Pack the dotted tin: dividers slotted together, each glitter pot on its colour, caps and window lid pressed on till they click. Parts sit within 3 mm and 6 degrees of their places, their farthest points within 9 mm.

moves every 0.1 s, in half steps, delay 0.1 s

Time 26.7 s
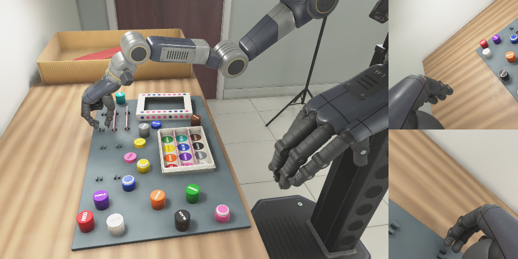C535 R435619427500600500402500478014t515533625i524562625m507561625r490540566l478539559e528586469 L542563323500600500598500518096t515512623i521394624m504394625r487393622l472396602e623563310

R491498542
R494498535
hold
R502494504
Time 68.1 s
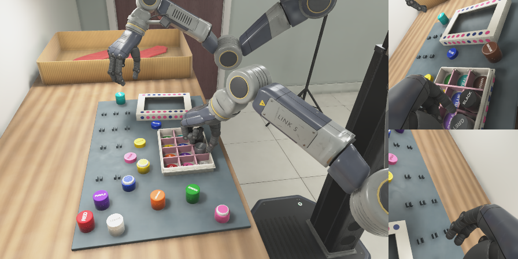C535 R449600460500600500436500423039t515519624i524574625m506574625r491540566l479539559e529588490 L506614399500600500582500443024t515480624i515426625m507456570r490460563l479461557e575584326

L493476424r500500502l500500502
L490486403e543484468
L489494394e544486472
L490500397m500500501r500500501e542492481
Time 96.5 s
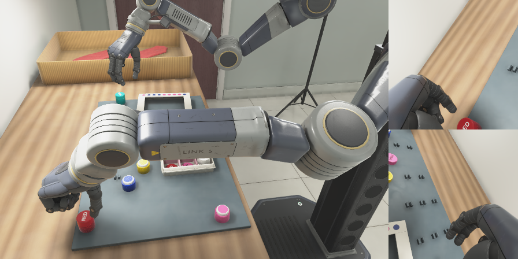C535 R449600460500600500436500423039t515519624i524574625m506574625r491540566l479539559e529589490 L449611343500600500594500466024t515480624i515426625m506456574r490460566l478461560e550562334

hold
hold
hold
L503498503
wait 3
L504510501
L506520500
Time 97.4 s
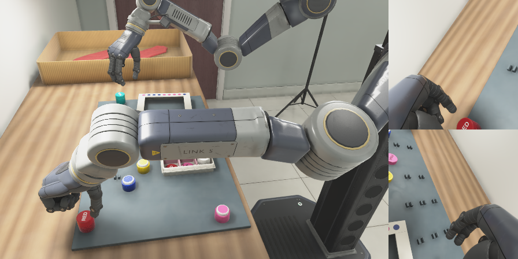C535 R449600460500600500436500423039t515519624i524574625m506574625r491540566l479539559e529589490 L449611343500600500594500466024t515480624i515426625m506456574r490460566l478461560e550562334

L506524500
L503520500t500496500i500504500
L502512501t500495500i500505500
L503504503
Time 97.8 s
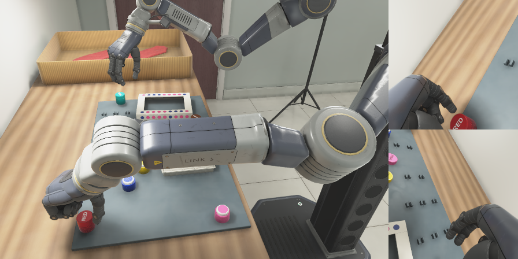C535 R449600460500600500436500423039t515519624i524574625m506574625r491540566l479539559e529589490 L449616343500600500594500466023t515479624i515427625m506456574r490460566l478461560e550565335

Lt500496500i500505500
Lt500496500i500505500
Lt500499500i500502500
Lt500497499i500504499r500500499
L502496501t501493498i501508498m500500498r500500497l501499498
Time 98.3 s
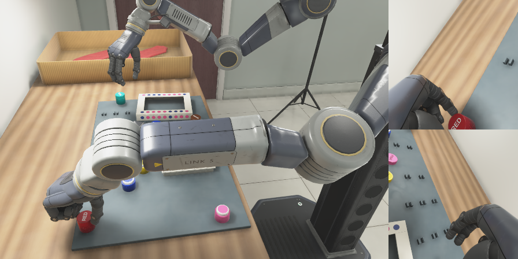C535 R449600460500600500436500423039t515519624i524574625m506574625r491540566l479539559e529589490 L449617343500600500594500466016t515475625i515432626m506456574r490460566l478461560e550565335

L503484503t501489497i501511497m500500497
L509466508m500500497r500500497l501500497
L526450525500504500500t501489498i501511497m500500497r500500497l501500497
L542444546500508500500m500500497r500500497
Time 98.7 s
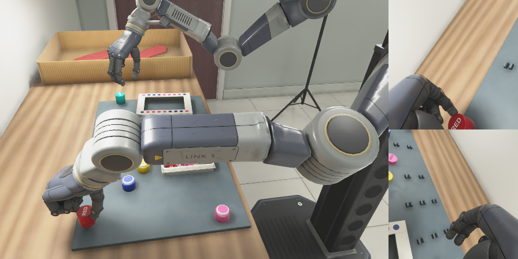C535 R449600460500600500436500423039t515519624i524574625m506574625r491540566l479539559e529589490 L450612344500600500594500465014t515474624i515433625m506456571r490460563l479461557e551564334

L558458565500512500500m500500497r500500497l500500498e534502466
L571480578500514500500m500500497r500500497l500500498e540512468
L577494583500514500500e539520475
L575498584501514498500m500500497r500499497l500499498e533522483
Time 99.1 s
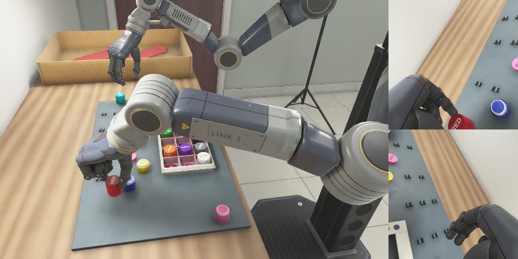C535 R449600460500600500436500423039t515519624i524574625m506574625r491540566l479539559e529589490 L463605358500600499590500457014t515474624i515433625m506456567r490460559l479460554e559565326

L574498586501516498500e525520489
L573500585501516498500m500500497l500499498e521518494
L569500576501514498500e517514496
L563504568501512498500t500489497m500499498r499499499l500499499e511514499
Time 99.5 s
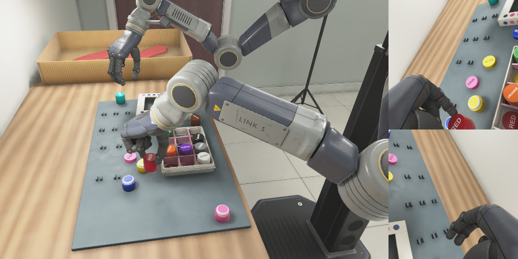C535 R449600460500600500436500423039t515519624i524574625m506574625r491540566l479539559e529588490 L479605376500600500585500447014t515474624i515433625m506456564r491459557l479459552e566569323

L546508551500508500500e507512501
L528510532500506500500
L514506514r500498499
hold
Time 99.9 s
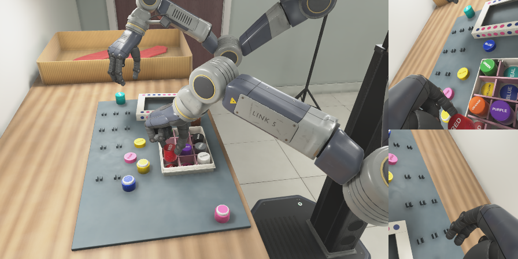C535 R449600460500600500436500423039t515519624i524574625m506574625r491540566l479539559e529588490 L488607386500600500582500443015t515474624i515433625m506455563r490459556l478459551e568572322

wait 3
L500498500
hold
L500498500
hold
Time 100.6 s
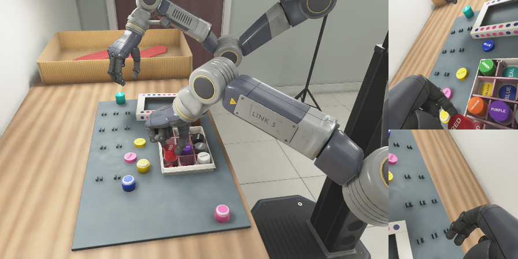C535 R449600460500600500436500423039t515519624i524574625m506574625r491540566l479539559e529588490 L488607386500600500582500443015t514474624i515433625m506455563r490457556l478458551e568572323

hold
hold
L503512503
L505524504
L504532501
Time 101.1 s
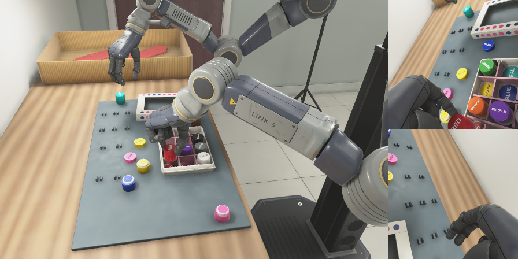C535 R449600460500600500436500423039t515519624i524574625m506574625r491540566l479539559e529588490 L488608386500600500582500443015t514474624i515433625m506455563r490457556l478458551e568573323

L503532500t500492498i501508498
L501522498t500497500i500503500
L501512498t500501500i500499500
Lt500502500i500498500
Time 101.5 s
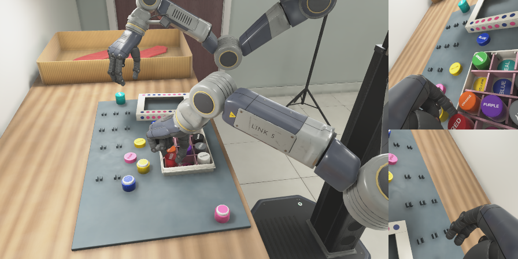C535 R449600460500600500436500423039t515519624i524574625m506574625r491540566l479539559e529588490 L488614386500600500582500443015t514474624i515433625m506455563r490457556l478458551e570576324

Lt500503500i500497500
Lt500504500i500496500
Lt500504500i500496500m500501505r500502504l500501502
Lt501503500m500501506r500501504l501502505
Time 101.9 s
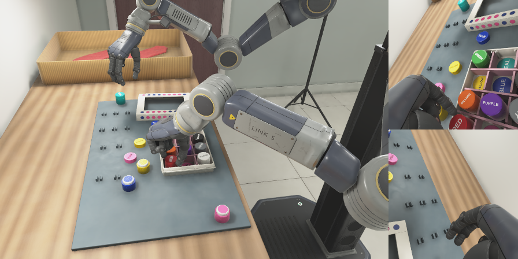C535 R449600460500600500436500423039t515519624i524574625m506574625r491540566l479539559e529588490 L488615386500600500582500443020t514477624i515429625m506455563r490457556l478458551e570577324

Lm500500506r500502507l500501504
Rt500497500i499505501m500496498 Lm500500506
Rt500487502i497515502m499483488 Lm500500505r500500504l500500502
Rt500476501i494523501m499471468 Lm500500502r500500502
